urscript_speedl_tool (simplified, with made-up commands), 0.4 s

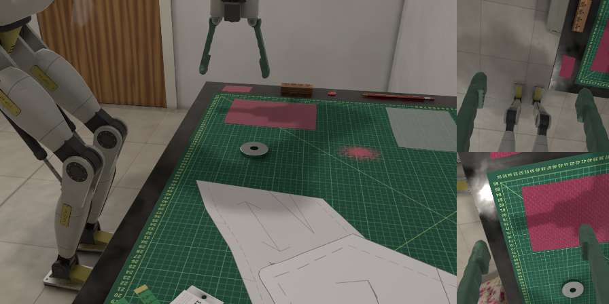R 14 321 946, 0 100 0, 99 0 -17, 124. L 66 171 1205, 0 100 0, -17 0 -99, 124. Camera 423, 0 49 87, 100 0 0

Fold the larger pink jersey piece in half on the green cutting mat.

right: speedl(in_tool([0.001, 0.000, 0.051, 0.00, 0.00, 0.02]), a=5)
right: rq_move(82)
left: speedl(in_tool([0.000, 0.000, 0.000, 0.00, 0.00, 0.00]), a=5)
left: rq_move(0)
